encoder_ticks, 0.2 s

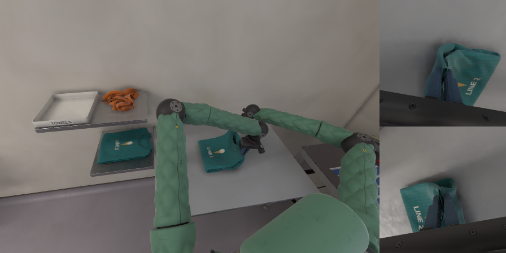R joints 97 45 -100 96 -82 61 51, 878 -175 136, 21 34 -92, 1 -94 -35, 7. L joints 113 4 -114 98 107 -77 87, 672 -174 137, 5 20 -98, -2 98 20, 7. Torso joints 610. Base. Camera 33 227 966, 73 -9 -67, -10 -99 2
3149,2563,912,3140,1110,2740,2624,7,3337,2091,748,3168,3269,1172,3043,7,610,0,0,2048

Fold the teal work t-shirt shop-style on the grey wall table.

3116,2593,919,3132,1128,2712,2577,8,3315,2046,737,3127,3263,1173,3049,7,610,0,0,2048
